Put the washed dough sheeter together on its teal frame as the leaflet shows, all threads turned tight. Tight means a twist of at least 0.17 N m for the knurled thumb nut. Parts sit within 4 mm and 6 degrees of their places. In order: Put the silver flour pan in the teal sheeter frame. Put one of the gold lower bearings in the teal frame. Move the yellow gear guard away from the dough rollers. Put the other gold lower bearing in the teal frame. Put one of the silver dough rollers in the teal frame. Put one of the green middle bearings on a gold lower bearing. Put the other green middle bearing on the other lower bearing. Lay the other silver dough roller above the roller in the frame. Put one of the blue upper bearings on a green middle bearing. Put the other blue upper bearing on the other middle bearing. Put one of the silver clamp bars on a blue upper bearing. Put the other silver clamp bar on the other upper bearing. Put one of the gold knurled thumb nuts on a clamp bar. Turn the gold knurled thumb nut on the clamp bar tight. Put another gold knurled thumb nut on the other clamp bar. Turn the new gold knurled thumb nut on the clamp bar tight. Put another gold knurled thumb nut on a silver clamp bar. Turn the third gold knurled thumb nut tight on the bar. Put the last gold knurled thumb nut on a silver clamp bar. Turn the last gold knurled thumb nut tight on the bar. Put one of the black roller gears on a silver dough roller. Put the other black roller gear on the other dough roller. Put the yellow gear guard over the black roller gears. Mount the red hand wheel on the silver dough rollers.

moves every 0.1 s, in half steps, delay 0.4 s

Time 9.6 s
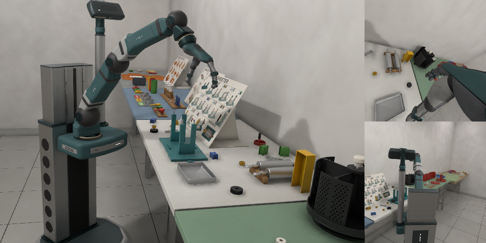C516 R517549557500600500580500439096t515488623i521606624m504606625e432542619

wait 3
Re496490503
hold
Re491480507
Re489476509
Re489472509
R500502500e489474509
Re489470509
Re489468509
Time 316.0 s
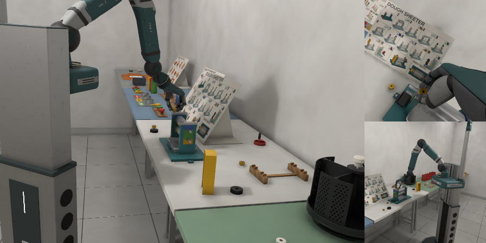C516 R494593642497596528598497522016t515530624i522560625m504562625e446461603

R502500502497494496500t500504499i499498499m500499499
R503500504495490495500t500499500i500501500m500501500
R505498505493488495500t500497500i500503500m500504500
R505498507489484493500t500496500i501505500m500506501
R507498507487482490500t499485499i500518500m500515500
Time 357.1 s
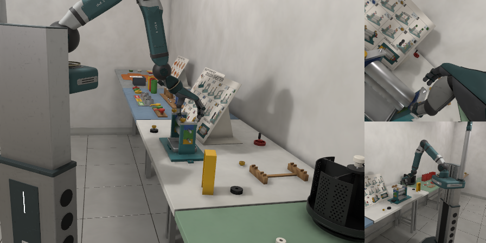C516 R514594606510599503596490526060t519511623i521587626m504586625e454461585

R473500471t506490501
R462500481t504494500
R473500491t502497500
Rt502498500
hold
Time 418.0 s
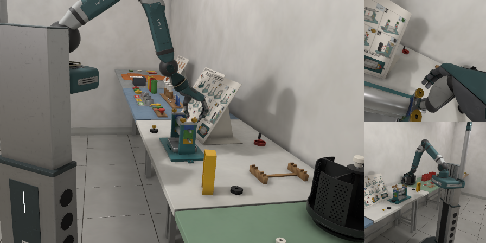C516 R515588602501598519600499498038t514521624i521574625m504573625e450456581

R483492490490488499500
R493496495494494499500
hold
hold
B501500502
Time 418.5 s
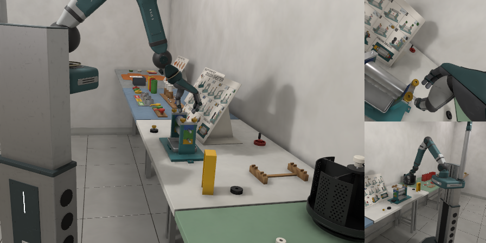C516 R507584596500600502598500518037t514521624i521573625m504573625e444451579

B505500509
R500500500 B512500522
R500500504 B519501537
B525501551
B531502561
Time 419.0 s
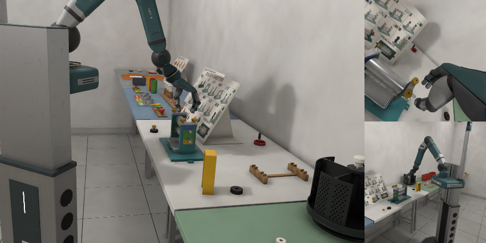C516 R506583596500600500598500520037t514521624i521573625m504573625e444450580

R500500500500500500500 B535503570
B538503575
B540503576
R498500502 B540503577
B538504575
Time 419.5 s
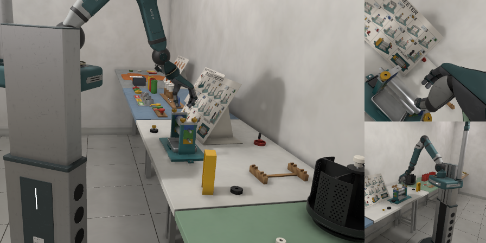C516 R502583628500600500593500536037t514521624i521573625m504573625e443450605

B536503569
B532503558
R500500498 B526502548
B520502536
R500498496 B513501522
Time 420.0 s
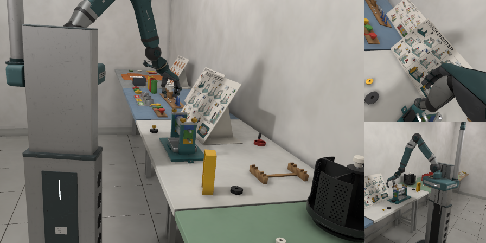C516 R483584678500600500580500561037t514521624i521573625m504573625e433450638

B506501509
R502500498
hold
hold
hold
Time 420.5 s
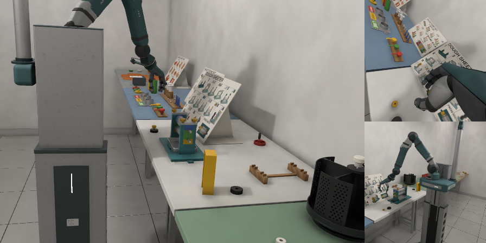C516 R468584701500600500570500571037t514521624i521573625m504573625e425450652

hold
hold
R500520500 B500500500
R498542500
R498562502
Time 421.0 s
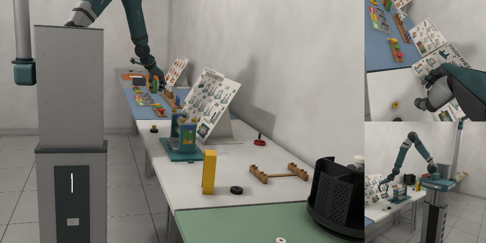C516 R468584701500600500570500571037t514521624i521573625m504573625e426450652

R498576502
R498588500
R498592500
R498586500
R498576500500498498500
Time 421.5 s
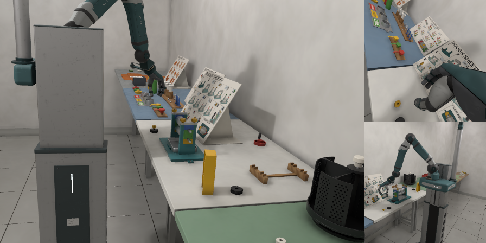C516 R468594701500600500570500571037t514521624i521573625m504573625e432459659

R498558500
R498542500500500500500
R500522500
R500506500
hold
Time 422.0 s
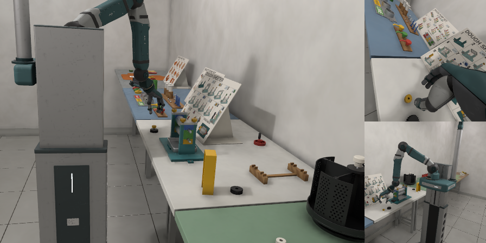C516 R467617701500600500570500572037t514521624i521573625m504573625e441478669

hold
R500518500
R498536500
R500542500
R500540500t501502500i500497500m500498500
R500532500t501503500i500499500m500499500
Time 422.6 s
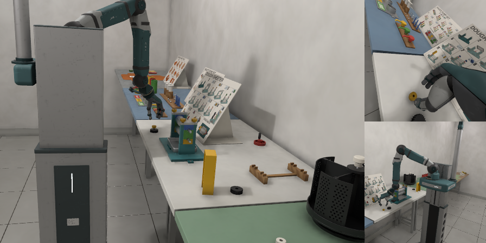C516 R467621701500600500570500572037t514521624i521573625m504573625e443482670

R498524500t501501500i500498500m500498500
R498516500t500502500m500499500
R500510500t500500501
Rt500503500
Rt500499500i500502501
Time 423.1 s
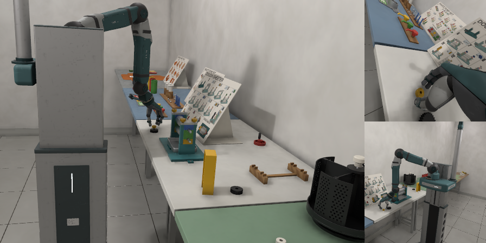C516 R467631701500600500570500572034t515523624i521572625m504572625e445491673

Rt500505500i500497501m500496500
Rt500504500
Ri500494500m500495500
Rt500504500i500494500m500495500
Ri500494500m500495500
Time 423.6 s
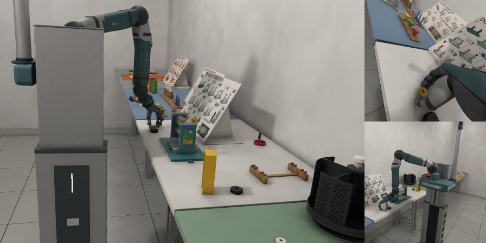C516 R467633701500600500570500572031t515524624i521571626m504570625e445493673

Rt500504500i500494500m500495500
Rt500499500i500498500m499500500
Rt500504499i500497499m500500499
Rt500509498i500495498m500498499
Rt501510497i500494498
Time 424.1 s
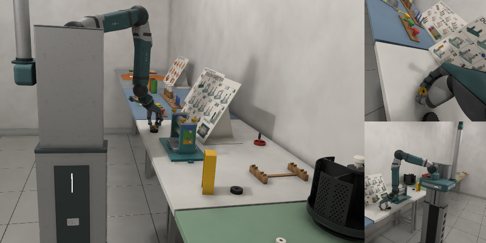C516 R467633701500600500570500572019t515529625i521563626m504563625e445493673

Rt501507498i500496498
Rt501508498i500495498m500497499
hold
hold
hold
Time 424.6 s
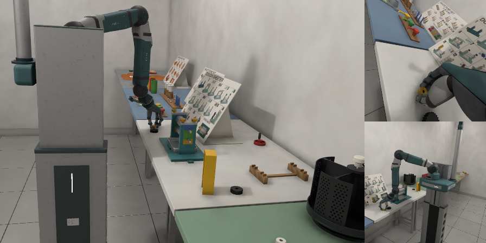C516 R467633701500600500570500572017t515531624i521562625m504563625e445493673

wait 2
R500476500
R504452497
R525440479500508500500
R547440457500516500500
R561440445500520500500
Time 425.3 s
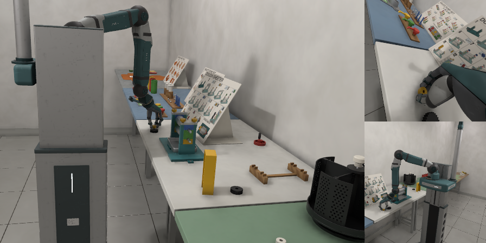C516 R467631701500600500570500572017t516531624i522562625m504563625e445491673

R564440437500522500500
R563440431500522500500t501509498i499494499m500496499
R561442429498522500500t501510497i499493498
R558442424498522500500t501511497m500495498
R556442422498522500500
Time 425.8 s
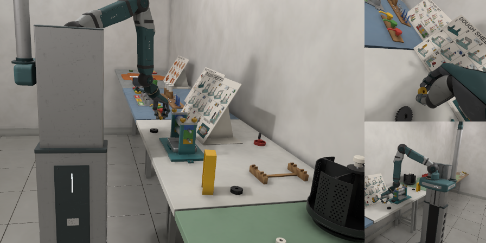C516 R479615690500600501579500561017t516531624i522562625m504563625e447475660

R552442420498522500500
R550442419498522500500
R546442417500522500500
R543446415500522500500
R539458412498520500500
